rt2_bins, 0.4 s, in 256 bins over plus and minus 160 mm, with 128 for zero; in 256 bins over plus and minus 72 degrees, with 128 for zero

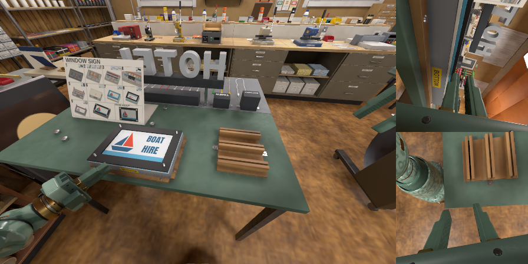R 399 -365 275, 1 44 -90, 100 0 1, 35. L 405 302 67, 80 -60 -4, 5 0 100, 10. Base. Head 0 44. Camera 181 0 449, 72 0 -70, 0 -100 0

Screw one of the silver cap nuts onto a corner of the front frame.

0 128 128 128 128 128 128 173 128 128 162 128 128 128 231 128 128 128 128 128
